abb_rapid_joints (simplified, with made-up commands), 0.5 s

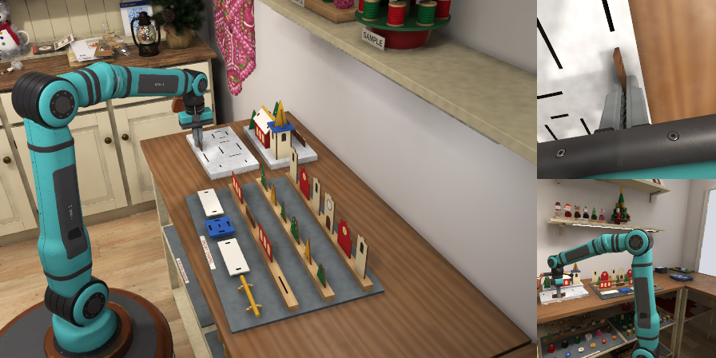R joints -20 2 108 0 70 -54, 628 207 40, 0 0 -100, -96 27 0, 3. Base. Camera -140 -1181 893, 51 66 -54, 78 -62 -2
MoveAbsJ [-20.1,2.5,107.6,-0.2,69.7,-54.1], v10, fine, tool0;
g_MoveTo 2.8;
Set_base [0.0,0.0,0.0];

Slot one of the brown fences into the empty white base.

MoveAbsJ [-20.0,2.6,107.5,0.2,70.1,-54.4], v10, fine, tool0;
g_MoveTo 16.8;
Set_base [-0.2,-0.1,0.0];
